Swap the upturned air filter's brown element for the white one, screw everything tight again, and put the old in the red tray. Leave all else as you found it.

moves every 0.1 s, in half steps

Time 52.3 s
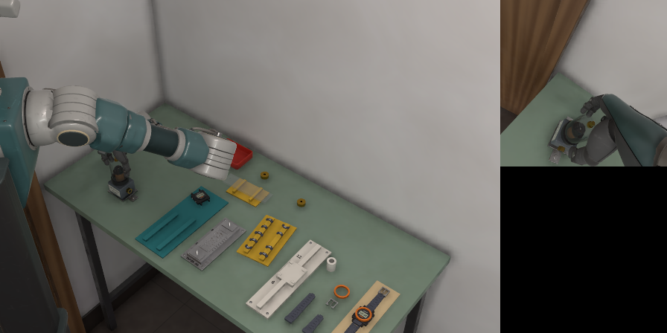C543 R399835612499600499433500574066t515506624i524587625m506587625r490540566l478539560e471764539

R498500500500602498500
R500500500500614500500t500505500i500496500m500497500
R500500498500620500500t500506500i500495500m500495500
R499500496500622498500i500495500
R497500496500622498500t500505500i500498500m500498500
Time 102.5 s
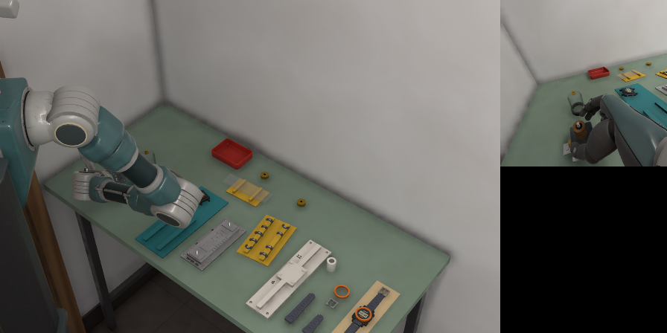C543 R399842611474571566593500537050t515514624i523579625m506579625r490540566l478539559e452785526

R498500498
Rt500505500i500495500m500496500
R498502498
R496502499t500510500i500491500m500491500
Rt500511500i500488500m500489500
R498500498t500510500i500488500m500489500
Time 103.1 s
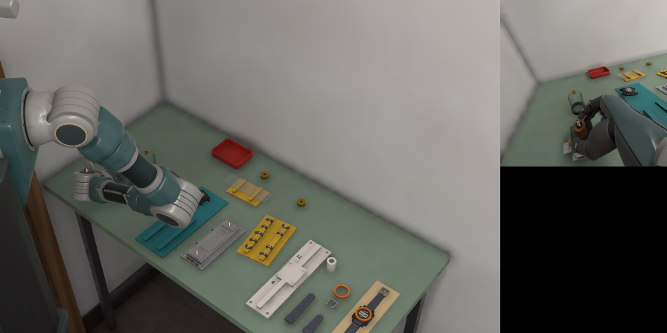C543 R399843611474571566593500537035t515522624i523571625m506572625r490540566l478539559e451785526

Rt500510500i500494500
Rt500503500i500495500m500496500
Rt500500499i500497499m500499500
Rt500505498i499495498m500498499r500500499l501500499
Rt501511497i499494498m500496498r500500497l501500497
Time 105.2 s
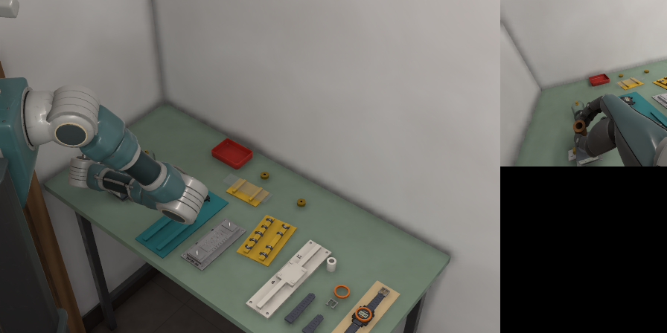C543 R399830611474571566593500536018t515530624i524562626m507562624r490542556l478542551e455782527

R528486499500504500500
R553494500500506500500
R581514507498508500500e548466493
R602534522498510502500e542468486
R610548544500512502500e521486480
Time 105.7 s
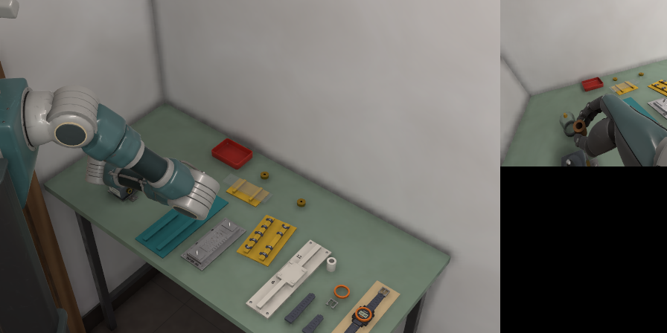C543 R415832613477571566595501531018t515530624i524562626m507562624r490542556l478542551e463777525

R601556562500512502500e493508485
R583560582500510500500
R562562594498510500500
R541560590500510500500
R525558571500508500500e439532542
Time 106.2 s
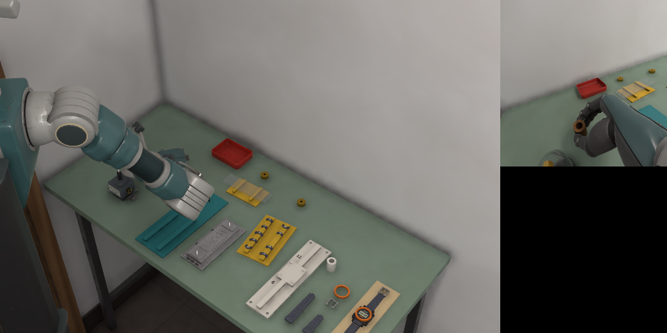C543 R435847633483571568597502522018t515530624i524562626m507562624r490542556l478542551e457781530

R510552541500506500500e446528526
R501540516
R496526503500502500500
R498512500
hold
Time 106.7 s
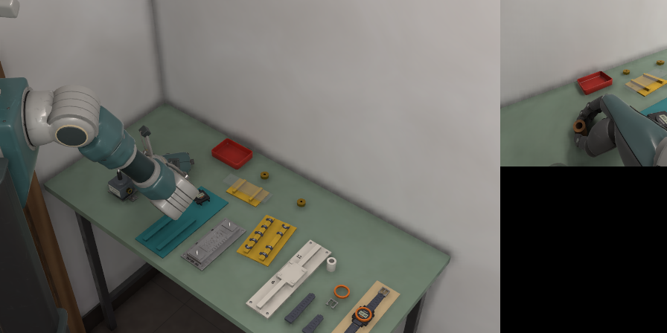C543 R437856639484571568598503519018t515530624i524562626m507562624r490542556l478542551e448785534

R498500498
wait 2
R498498498
Rt501506499i499496499m500498500
Rt500499500i500499500m500499500
Ri500501500m500501500
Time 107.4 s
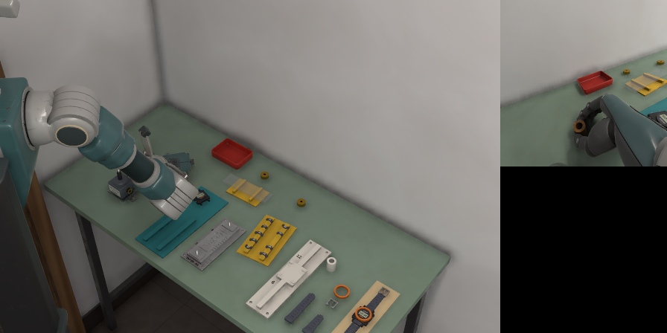C543 R437856639485572568598503519019t515529624i524563626m507563625r490542556l478542551e448785534

Rt500499500i500502500m500502500
Rt500499500i500503500m500503500
Rt500498500i500503500m500503500
Rt500495500i500507500m500505500r500500503l501498502
Rt500496500i500505500m500505500r500499504l500499503
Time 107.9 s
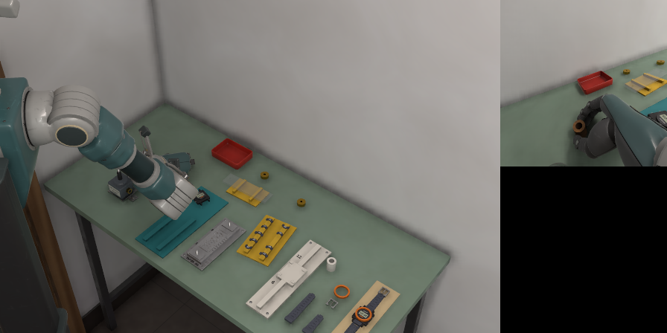C543 R437856639485572568598503519027t515525624i524568626m507567625r490542557l478542551e448785534

Rr500497505l501498505
Rr500499505l500499504
R499494496t500496500i500504499m500505500r500500504
R499484492500502500500t500494500i500506499m500506500r500501503l500500502
R503468483500506500500t500496500i500504500m500504500r500500502
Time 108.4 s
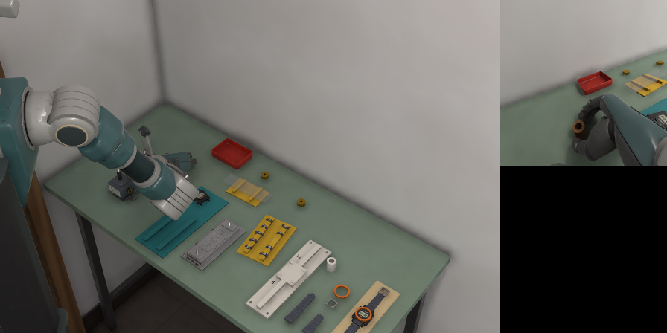C543 R437855638485572568598503519039t515520624i524574625m507574625r490541564l478540557e449785533

R507452474500512500500t500496500i500503500m500503500r500500502l500500502
R523446459500516498500
R538450442498518498500l501500501
R561464425498522500500
R579480414500524500500l501499501e524490420
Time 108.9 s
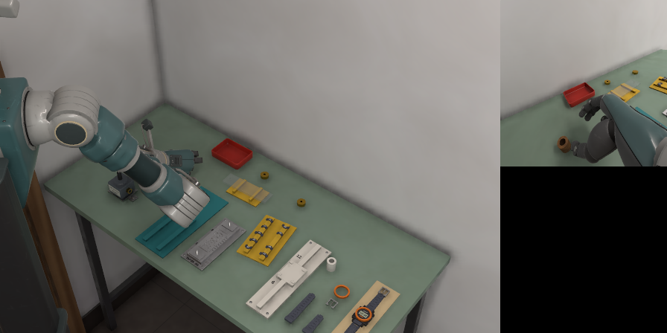C543 R443845629493572569600502508046t515516624i524577625m507577625r490541566l479540559e456782524

R591492408500524498500e507498405
R596498403500526498500e495500399
R598498404500526498500e488498405
R598500404498526500500e478498406
R598500402498526498500e478494415
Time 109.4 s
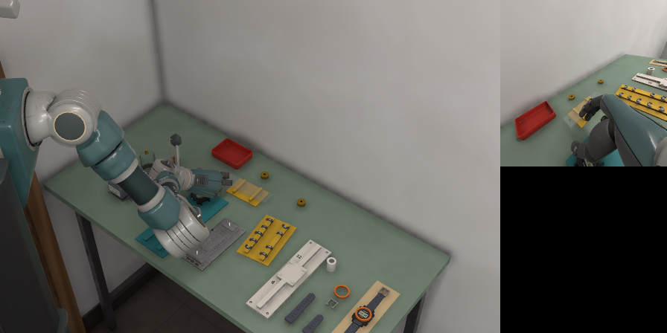C543 R470843604509573567599502484046t515516624i524577625m507577625r490541566l479539560e455781500

R600500402498526498500e477492423
R600502404500526498500e481488432
R598500404500526500500e479490441
R598500404498526498500
R598500404498526498500e488486457
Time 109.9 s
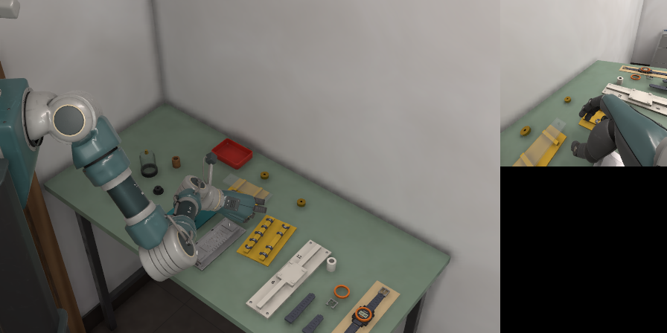C543 R495843579524574563593502463046t515516624i524577625m507577625r490541566l479539560e451778482

R598500406498526498500e485490464
R596500405498526500500e491488471
R596500405498526500500e506482477
R598500406498526500500
R599500408498526500500e501496494
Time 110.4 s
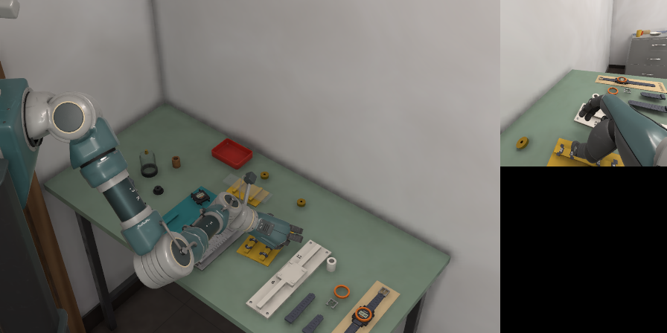C543 R521844555537575555582501443046t515516624i524577625m507577625r490541566l479539560e450774475

R597500409498526498500
R586504417498524498500
R573508433498520500500
R555510455500516500500
R534510475500512500500
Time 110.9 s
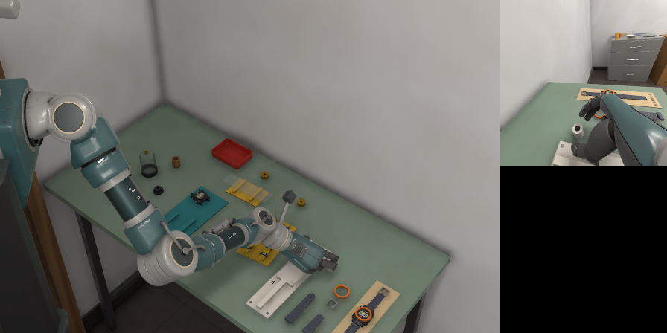C543 R543845536546576546570501429046t515516624i524577625m507577625r490541566l479539560e452773476

R514508489
hold
R498500500
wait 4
R498498502
hold
hold
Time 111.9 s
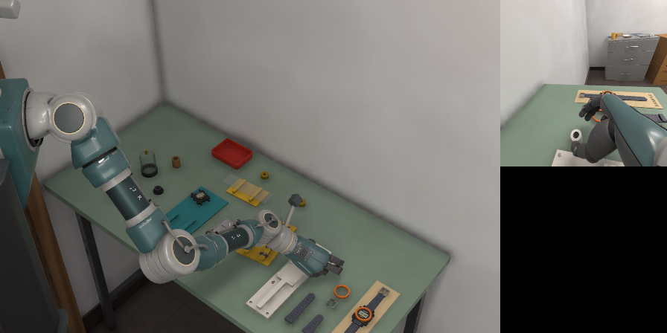C543 R545846534547576545569500427046t515516624i524577625m507577625r490541566l479539560e452774478

R498500502
hold
hold
R499510504t500502500i500498500m500498500e508502513
R499524506t501505500r500500499l500500499e506508521
R502538512t500502500r500499500e505516536
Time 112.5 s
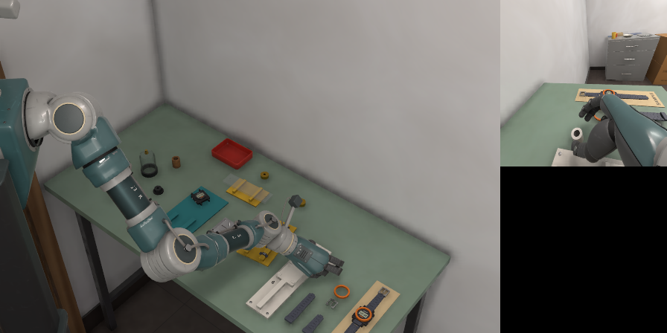C543 R545848535547576545569500427043t515518624i524575625m507576625r490540566l479539560e453775479

R502544512t500504500i499499500m500498500r500500499e502520542
R502534512t500499500i500500501m499500500r500500501e505518538
R501522506l500500501e505510526
Rm500501500
hold
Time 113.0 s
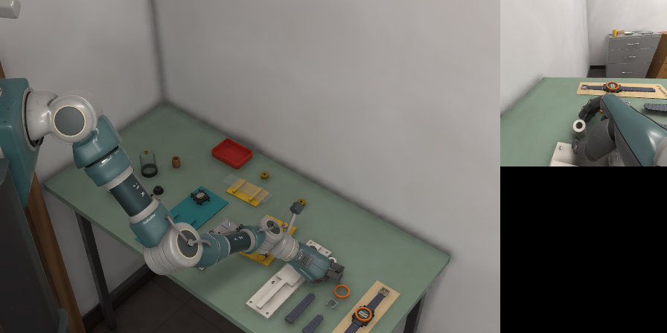C543 R546856537547576545569500427042t515519624i524575626m506576625r490540567l479539560e453778486

Ri500500499
hold
Rr500500499
Rt500505500i500493500m500495500
Rt500511500i500489500m500489500
Rt500511500i500489500m500488500
Rt500510500i500495500m500490500
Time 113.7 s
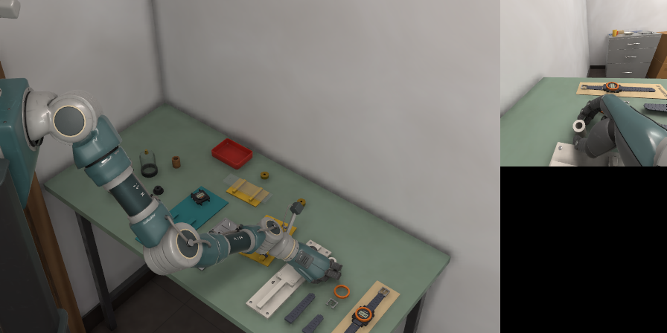C543 R546856537547576545569500427023t515527624i524565625m506566625r490540566l479539560e453778486

Rt500503500i500495500m500495500
Rt500501499i499498499m500500499l500500499
Rt500506498i499496499m500498499r500500498l500501498
Rt501512496i499495498m500497498r500500497l501500497
R498496500t501512496m500496498r500500497l501501497
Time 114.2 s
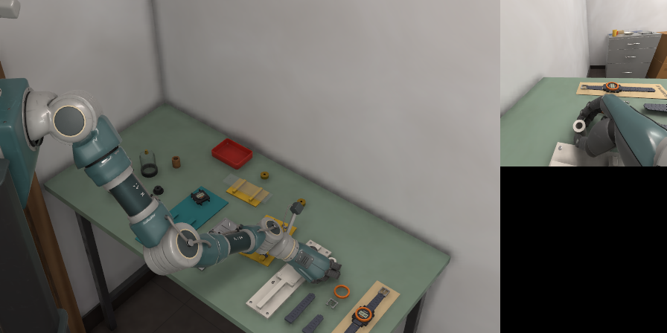C543 R546856537547576545569500427020t515529624i524564625m506563625r490540565l478539558e453778486

R498490500t501512497i499493498m499495498r500500497
R491480504500498500500r500500497l501500498
R479468510498494500500r500500497l500500498
R459462518498488498500r500500497l500500498
R435460533500482498500e486486456
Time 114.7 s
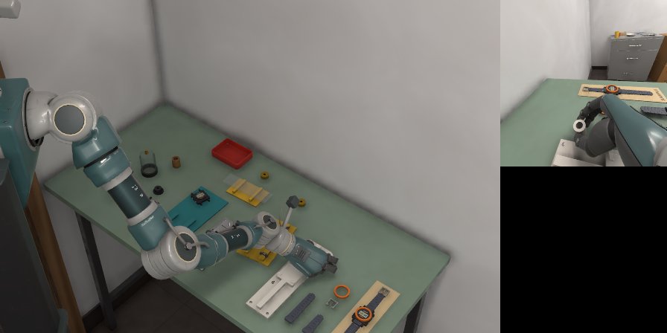C543 R542850539546576546571500430018t515530624i524563625m506562625r490540560l479540554e452776481

R408466544502476500500r500501497l500501498e477490455
R390472555500474500500e472494460
R379478561500472500500e468500469
R374480564500472500500r499501499l500501499e469502475
R374482564500470500500e470504481
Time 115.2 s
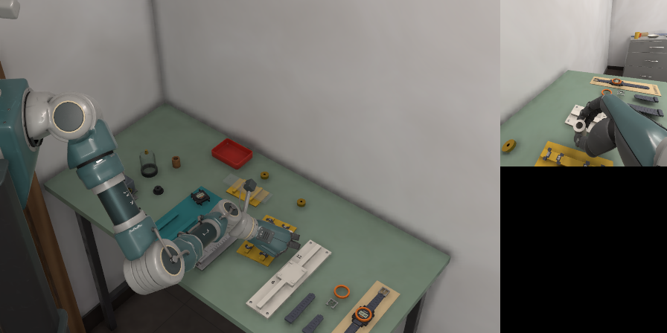C543 R515844552534576555585500447018t515530624i524563625m506562625r490541557l478541552e444775471

R376480566502470500500e473506489
R376480566502470500500r500502499l500500499e477508494
R376480566500472500500e480510500
R376482568500472500500e483514507
R379482570500472500500e484516513
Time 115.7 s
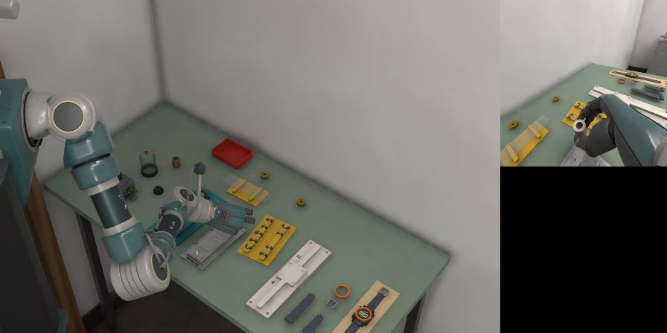C543 R487839567522576561594500467018t515530624i524563625m506562625r490543556l478542551e438777470

R379482572500470500500e488520521
R382480575500470500500e489522529
R382482577502472500500e488526535
R382482577502472500500e487528541
R379482573500472502500e486530545
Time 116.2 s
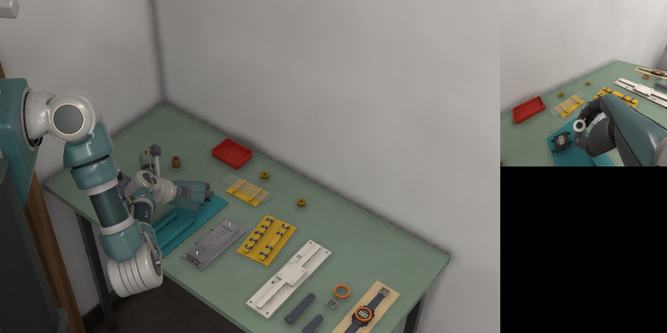C543 R454834588505576565600499493018t515530624i524563625m506562625r490543556l478542551e434784477

R379480572500470502500e483528548
R378480564500470500500e478528547
R374482556500470500500e474526546
R371482551500472500500e472524546
R370482547500472500500e484520554
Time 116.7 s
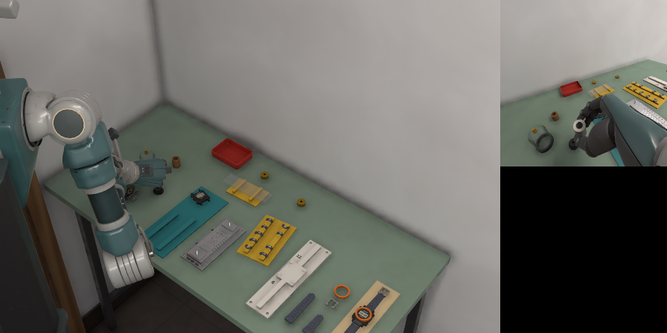C543 R422830603488576564598500518018t515530624i524563625m506562625r490543556l478542551e427791489

R381486541500474500500e501516557
R400496533500476500500e501514549
R429504523500482502500e496510533
R456508512500488502500
R478506504500492500500
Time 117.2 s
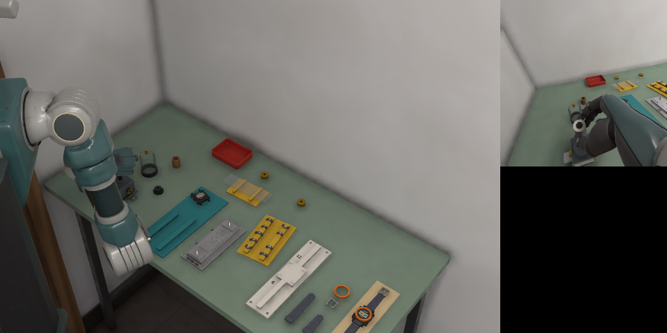C543 R400829611477576561594500535018t515530624i524563625m506562625r490543556l478542551e425794499

R492502500500496500500
hold
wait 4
R500500498
hold
hold
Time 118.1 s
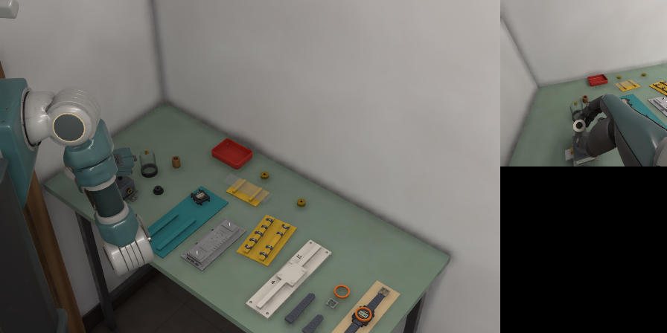C543 R399829611476576561593500537018t515530624i524563625m506562625r490543556l478542551e426794499

R498500498t500512497m501496499
hold
hold
R498504498
R498510498498500502500
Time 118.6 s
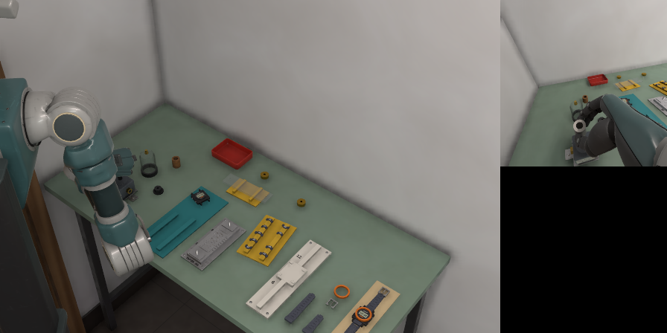C543 R399830611476576561593500537018t514530624i524563625m507563625r490543556l478542551e426794499

R498520500
R500526500
R500532500
R498536498
R498540498
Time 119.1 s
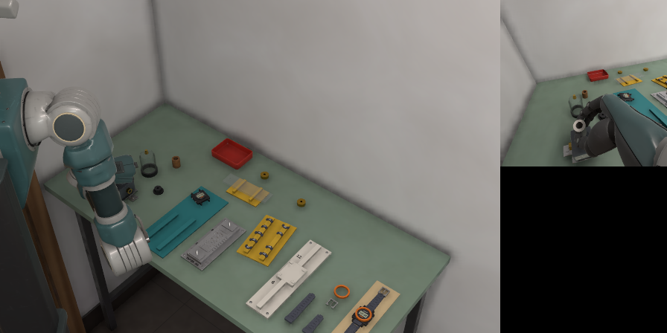C543 R399838611475576560593502537018t514530624i524563625m507563625r490543556l478542551e425794499

R498540498
R498530500e503500506
R500518500
R500506500
R500502498
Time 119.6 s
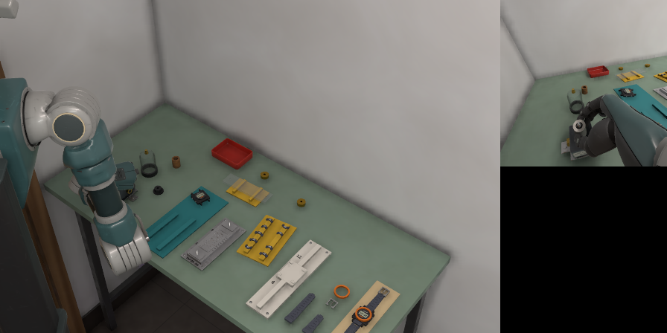C543 R399843611475576560593501537018t514529624i524563625m507563625r490543556l478542551e424794500

Rt502512497
hold
hold
Rt500506498i499497499m500498499
Rt499500500i499500500m500500501
Rt500499500i500501500m500501500
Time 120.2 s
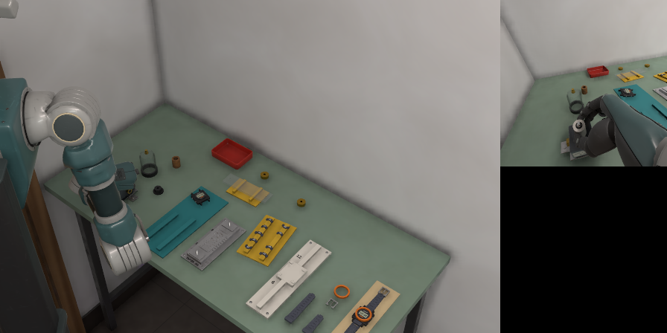C543 R399843611475576560593501537020t515528624i524564625m507563625r490543556l478542551e424794500

Rt500499500i500502500m500502500
Rt500498500i500502500m500503500
Rt500498500i500503500m500503500
Rt500495500i500505500m500506500r500498504l500499503
Rt500497500r500499503
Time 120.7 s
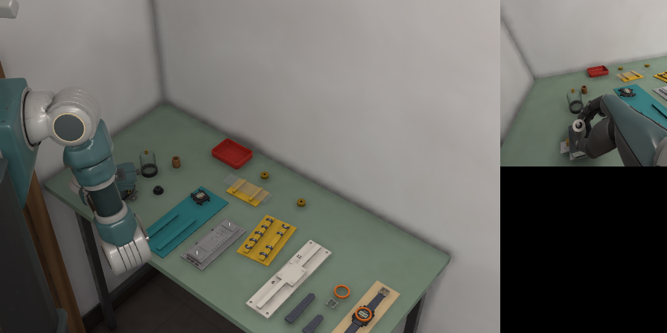C543 R399843611475576560593501537028t515525624i524568625m507567625r490543557l478541551e424794500

Rt500498500r500498507l501498506
Rm499501500r500500504
R500492498498498500500t500495500i500505500m499505500r500500504l500500503
R501482494493494497500t500494500i500506500m500506500r500500502l500500502
R504466489489488494500r500500502
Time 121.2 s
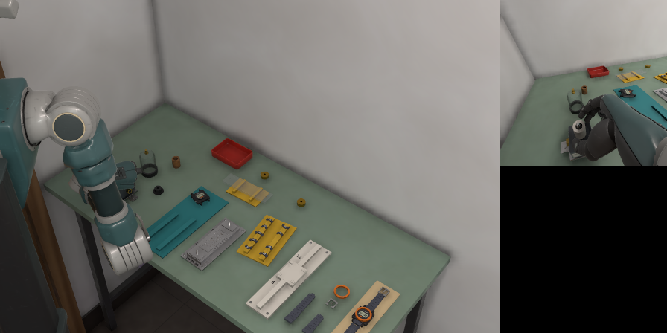C543 R399842611475577558592502538040t515520624i524574625m506575625r490541564l478540558e426794500

R507448484480480490500m500502500
R520444486473472485500r500499501l501500501
R533458494465464478500r500499501e583480541
R552496505462456471500t500505500i500495500m500495500r500499501
R568538518459452465500
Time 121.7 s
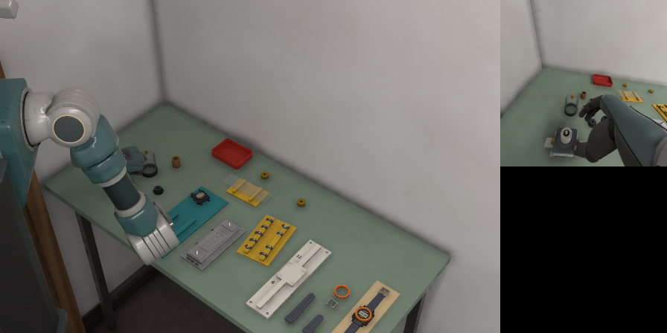C543 R406833608477592531580500560042t515518624i524575625m506575625r490540565l479539559e441790507

R578566526463454464500t500505500i500495500m500495500
R577574528467460465500i500499500m500499500
R561564523476468470500t501507499i500497500m500497499r500500498l500500498
R543544514486476478500t501500500i500499500m500499500r500500501l500500501
R523524506492486487500t500504499i500497499m500497499r500500499l501500500
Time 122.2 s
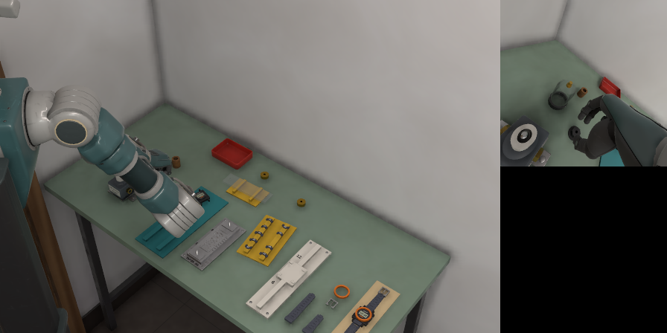C543 R424849613498600501557500582029t516526624i524569625m506570625r490540565l479539559e453785520

R508508500497494494500t499497500i500501500m500501500r500500501l500500501
hold
Rt500497501
hold
R500500498t500502500i500498500m500498500
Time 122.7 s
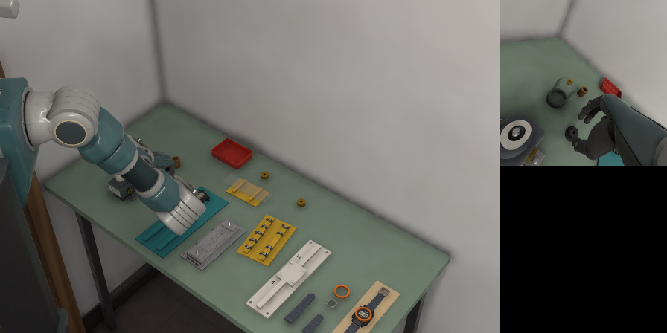C543 R426850613500600500555500584032t515523624i524570625m506570625r490540566l478539560e453784521

R499508496500494500500t500504499i500499500m500499500
R499518494500488500500t500508499i500497500m500497500r500500498l501500498
R499528494500482500500t500500501i500501500m500501500r500500501l501500500e516490499
R501534494502482500500t500503500i500498500m500498500r500500499l500500499e514490501
R499528496502486500500t500497500i500500501m500500501r500500501l500500501
